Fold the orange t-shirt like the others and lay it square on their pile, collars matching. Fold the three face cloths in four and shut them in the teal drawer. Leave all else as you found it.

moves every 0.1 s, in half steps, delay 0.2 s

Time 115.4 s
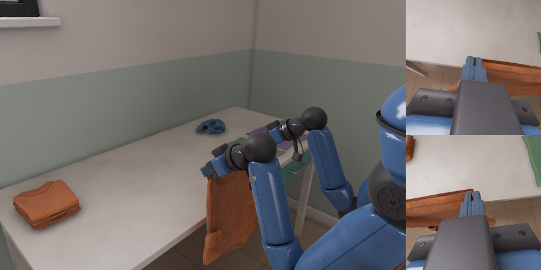C524 R545614482435561545562510578003e620646435 L504613437448562559569491571003e557645368

hold
hold
hold
B501498500
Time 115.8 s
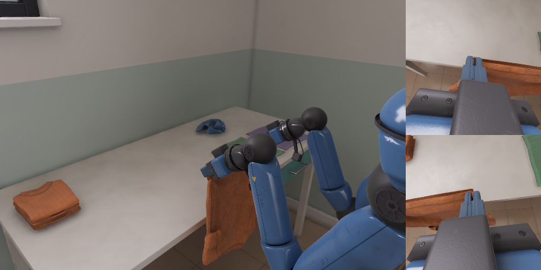C524 R545614482435561545562510578003e619647436 L504613437448562559569491571003e557646369

B504490500
L502500500 B508477500
B512467500
B512468500
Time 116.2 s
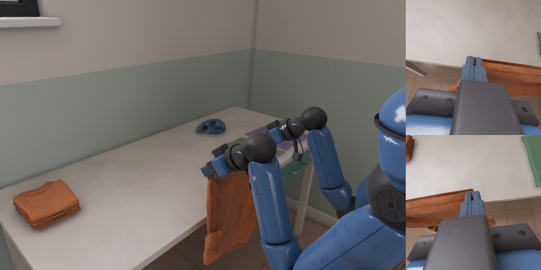C524 R546614484435561545562509578003e620647437 L504613439448561559569490571003e557646370

B508479500
B504497500
B507516500
B515532501
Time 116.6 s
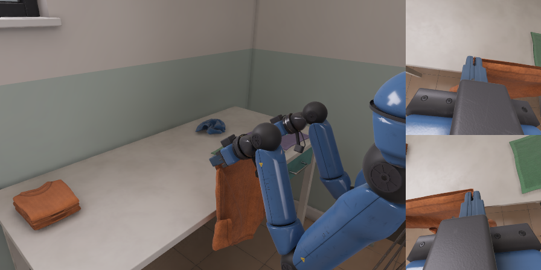C524 R552615499434561544562511578003e625647450 L511614454447562558569492572003e563646383

B522540501
B525542500
R495506509 B524538499
B518528499
